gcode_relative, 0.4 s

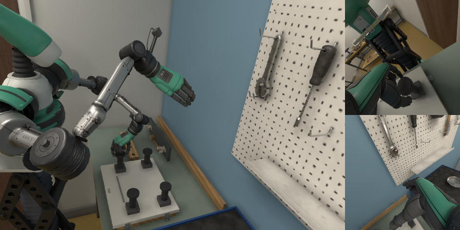R 536 -109 575, 34 66 -67, 82 -56 -13, 96, tips 15 -12 123, 21 106 124, 4 106 125, -13 107 122, -28 104 102. L 329 161 110, 0 -1 -100, 94 35 -1, 38, tips 15 -9 124, 14 -80 126, 6 -45 64, -10 -42 57, -22 -42 51. Base. Camera 384 -870 852, 17 88 -44, 98 -13 11

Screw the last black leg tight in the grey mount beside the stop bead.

T2 G91 G1 X-0.1 Y-2.0 Z1.5 A0.7 B0.0 C44.8 S49.7
T2 M100 (thumb) 0.1 1.7 0.1
T2 M100 (index) -0.1 -5.7 -0.9
T2 M100 (middle) 0.0 0.4 7.4
T2 M100 (ring) 0.1 1.0 6.1
T2 M100 (little) -0.2 0.9 3.8
